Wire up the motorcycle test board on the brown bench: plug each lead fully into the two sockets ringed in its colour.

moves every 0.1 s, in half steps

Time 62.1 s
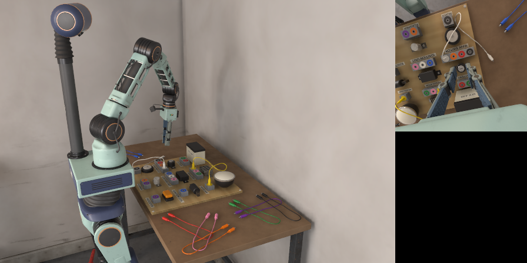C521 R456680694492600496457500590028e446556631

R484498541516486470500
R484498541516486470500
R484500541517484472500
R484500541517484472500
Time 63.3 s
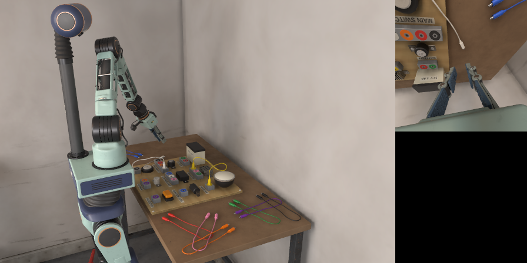C521 R446687718540583539431499573028e401556645

R497532510510494487500e476528531
R497546510514492486500e526534539
R496560512521488481500e552552557
R492564512524486480500
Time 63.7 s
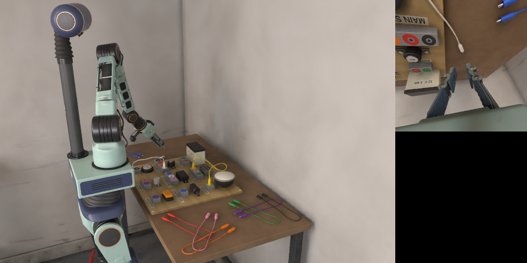C521 R446698720547573549427501568028e403565655

R490552508524486484500
R494536500517490489500
R497522499509494495500
R499510498504496499500
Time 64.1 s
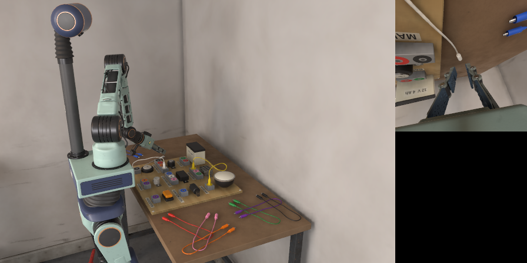C521 R444706721549562562422500563028e406577664

hold
R502500499500500500500
hold
R500502500500500500494
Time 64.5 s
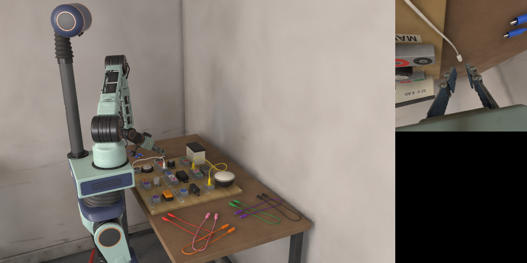C521 R444707720549561562422499562028e406577664

R500506500
R498512501499502498500
R499518503
R497524503
